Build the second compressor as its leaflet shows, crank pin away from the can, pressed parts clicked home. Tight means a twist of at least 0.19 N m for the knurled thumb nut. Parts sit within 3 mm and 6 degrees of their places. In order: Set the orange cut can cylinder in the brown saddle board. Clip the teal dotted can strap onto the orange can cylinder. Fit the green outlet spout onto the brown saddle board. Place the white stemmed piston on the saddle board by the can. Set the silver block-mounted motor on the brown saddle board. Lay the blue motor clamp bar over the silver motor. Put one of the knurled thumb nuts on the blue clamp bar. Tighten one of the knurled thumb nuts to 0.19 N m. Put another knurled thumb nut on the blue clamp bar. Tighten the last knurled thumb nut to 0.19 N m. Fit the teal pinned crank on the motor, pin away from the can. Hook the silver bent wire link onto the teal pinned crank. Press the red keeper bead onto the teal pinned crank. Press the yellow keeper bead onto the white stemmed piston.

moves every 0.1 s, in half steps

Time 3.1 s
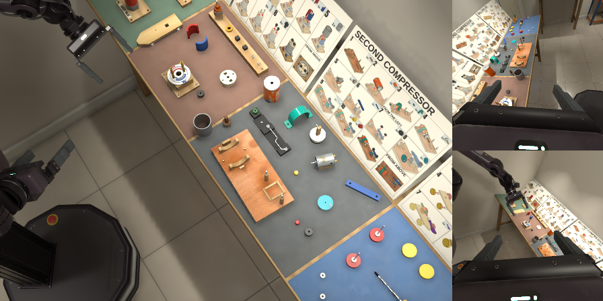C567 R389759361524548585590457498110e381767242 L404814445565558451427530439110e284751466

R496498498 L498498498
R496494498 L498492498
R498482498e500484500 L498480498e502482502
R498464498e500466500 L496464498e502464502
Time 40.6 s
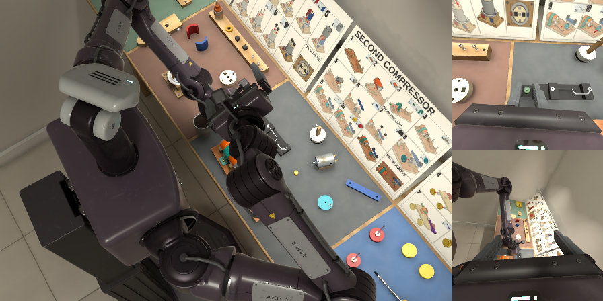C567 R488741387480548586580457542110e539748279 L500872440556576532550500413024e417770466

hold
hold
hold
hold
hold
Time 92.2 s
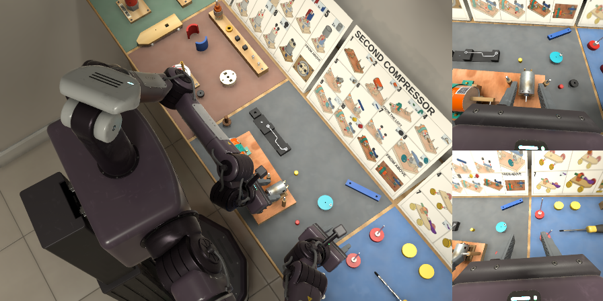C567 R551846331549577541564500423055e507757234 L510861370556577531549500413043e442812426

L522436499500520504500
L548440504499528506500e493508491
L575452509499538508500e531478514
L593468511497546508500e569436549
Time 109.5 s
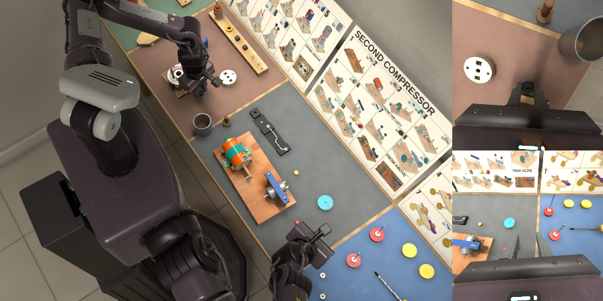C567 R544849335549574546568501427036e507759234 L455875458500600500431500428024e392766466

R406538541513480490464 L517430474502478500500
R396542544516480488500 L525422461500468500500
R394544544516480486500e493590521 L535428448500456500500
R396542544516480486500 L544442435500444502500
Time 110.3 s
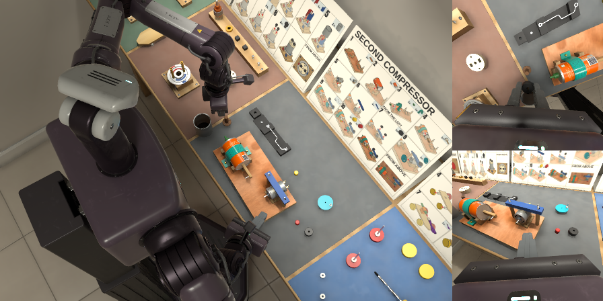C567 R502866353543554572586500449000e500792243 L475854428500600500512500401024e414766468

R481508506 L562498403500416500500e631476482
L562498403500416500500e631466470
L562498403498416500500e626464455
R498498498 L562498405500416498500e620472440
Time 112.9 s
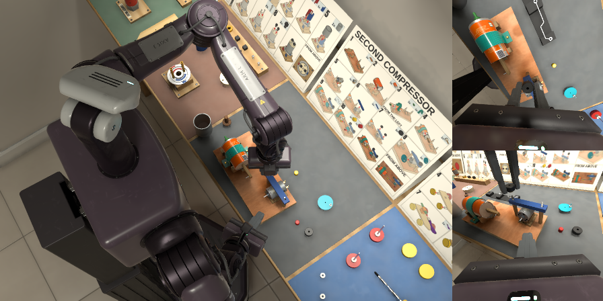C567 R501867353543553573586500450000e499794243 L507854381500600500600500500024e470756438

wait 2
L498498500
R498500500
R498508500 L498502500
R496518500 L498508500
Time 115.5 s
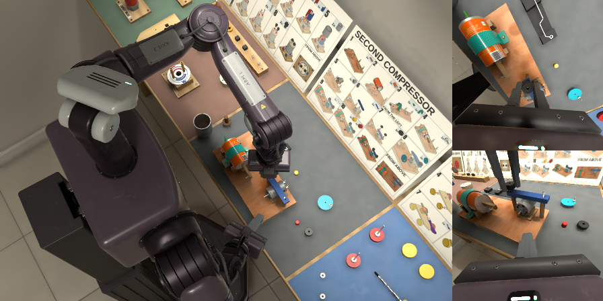C567 R501874354543551575587500450000e498797246 L507859380500600500599500486024e471759436

L498506502500604500500e509472489
L498506502500604500500
L500506502500604500500
L500506502500606500500e510466483
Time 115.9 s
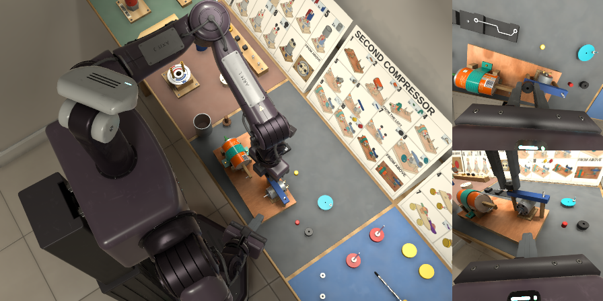C567 R501874354543551575587500450000e498798246 L507859381500600500568500426024e473752434

L500506500500606500500
L500506500500606500500
L500506500500604500500
L500506500500604500500e509464475
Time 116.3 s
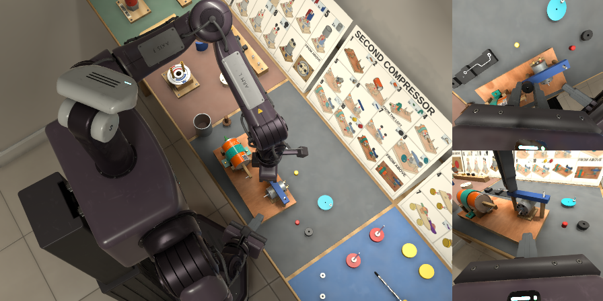C567 R501874354543551575587500450000e498797246 L507859381500600500484500401024e475744430

L500506500500606500500
L500506498500606500500
L500506498500606500500
L500506498500606500500e506488481
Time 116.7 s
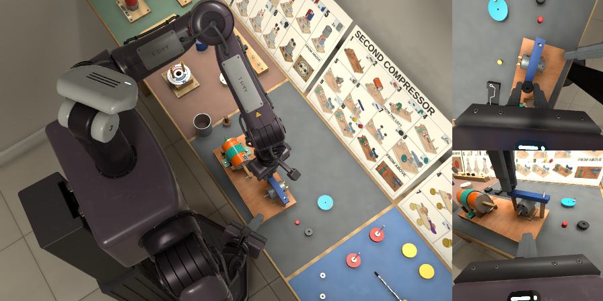C567 R501874354543551574587500450000e498798246 L507859381500600500418500443024e476737424

L500506498500606500500e502500496
L498506498500604500500e502504498
L498506498500604500500e502504496
L498506498500606500500
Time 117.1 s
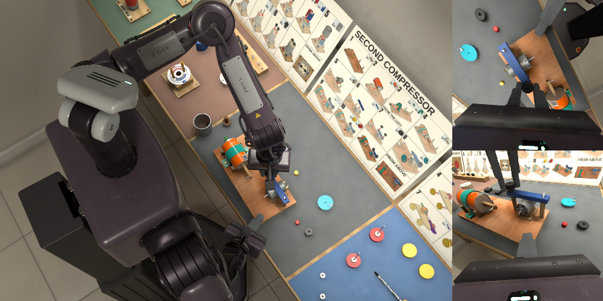C567 R501874354543551575587500450000e498797246 L507859381500600501402500519024e477736423

L498506498500606500500
L498506498500598500500
L496506498500562500500
hold
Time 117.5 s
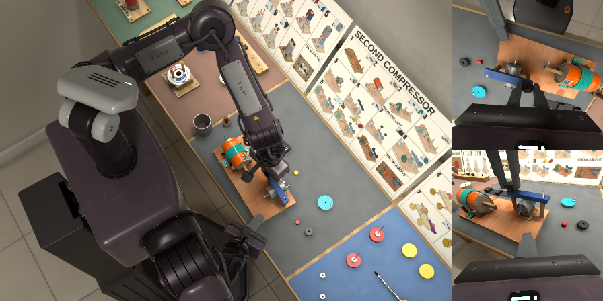C567 R501874354543551575587500450000e498797246 L508859381500600500432500574024e477731418

hold
hold
L496506498500502502510
L496506498500502502509
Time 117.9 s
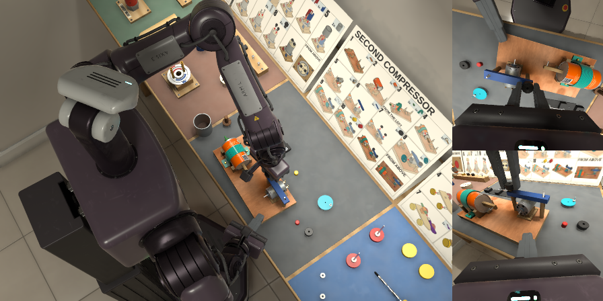C567 R501874354543551575587500450000e498797246 L508859381500600500436500576024e477731418

hold
hold
hold
L498498502
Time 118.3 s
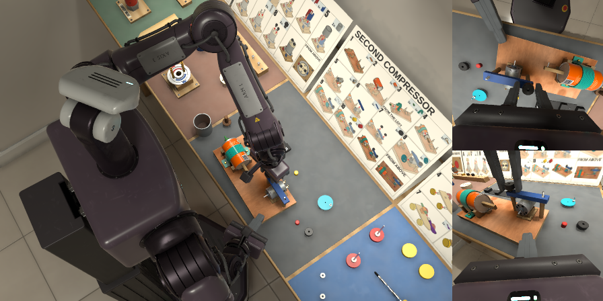C567 R501874354543551575587500450000e498797246 L507860380500600500436500577033e478731417

L498498502500476498500
L498498502500432498500
L498500502498404500500
L498500502498396500500
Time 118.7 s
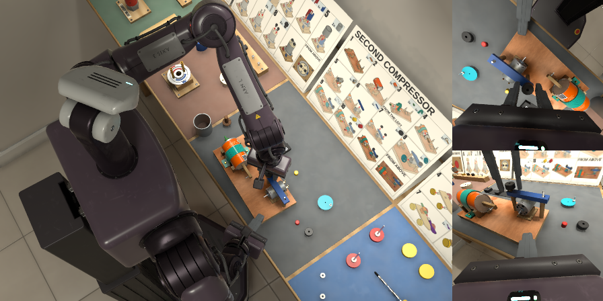C567 R501874354543551574587500450000e498797246 L507860381500600500409500542033e477735422

L498498502500396500500
L498498500500396500500
L498500500500394500500
L498500500500394500500
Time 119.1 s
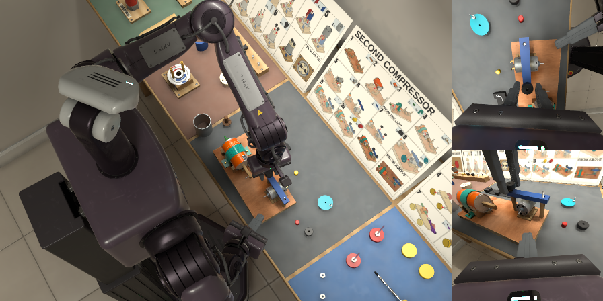C567 R501874354543551575587500450000e498797246 L507860381500600500412500453033e475743429

L498498500500396500500
L498498500500396500500
L500500502500396500500
L500500502500396500500e494528513
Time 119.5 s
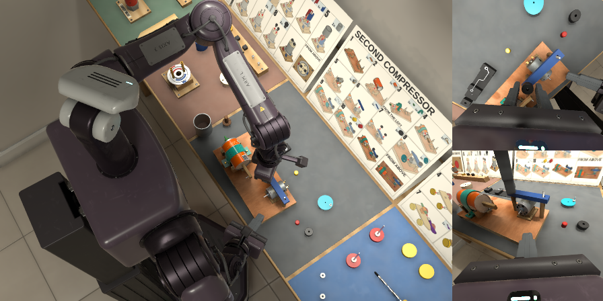C567 R501874354543551575587500450000e498797246 L507859381500600500473499404033e473751434

L498500500500396500500
L498498500500396500500
L498498502502394500500
L498498502502396500500
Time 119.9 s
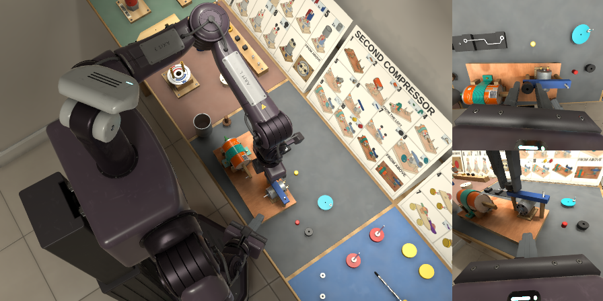C567 R501874354543551575587500450000e498797246 L507859381500600500551500414033e471758436

L498500500500396498500
L498500500500396498500e493524505
L496500500500396500500e496512503
L498498500500394500500e500500500
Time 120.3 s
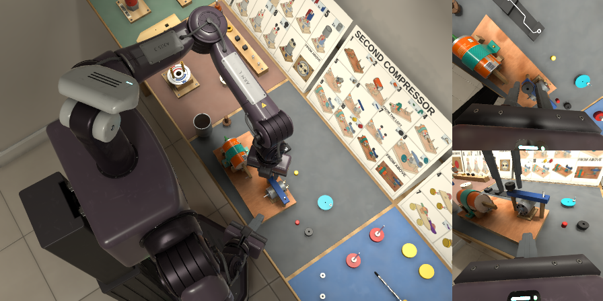C567 R501874354543551574587500450000e498797246 L507859381500600500595500467033e470763437

L498498500500394500500e500500500
L498498500500396500500e500500500
L498500502500396500500e500498500
L498500502500396500500e500500500
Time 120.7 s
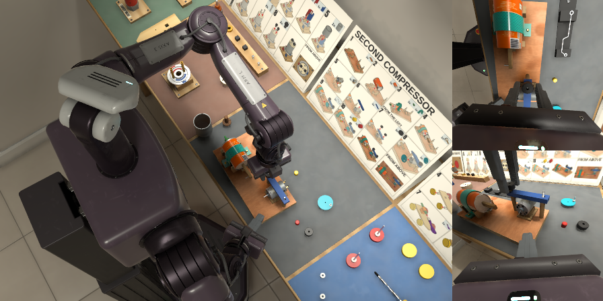C567 R501874354543551574587500450000e498797246 L507859381500600500584500555033e470763437

L498498500498396500500e500500500
L498498500498396500500e500500500
L498498502500394500500e500502500
L498498502500394500500e500502500
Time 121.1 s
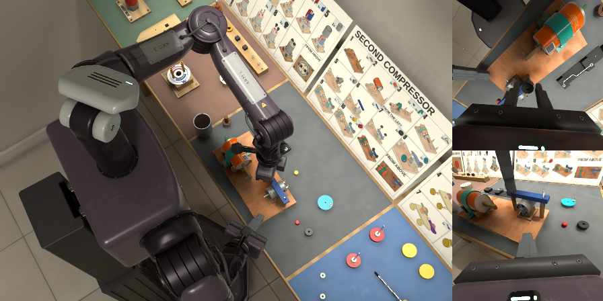C567 R501874354543551575587500450000e498798246 L507859381500600500518500598033e470763438

L498498500500420500500e500500500
L498500500500464500500
L498500500500492500500
hold
hold
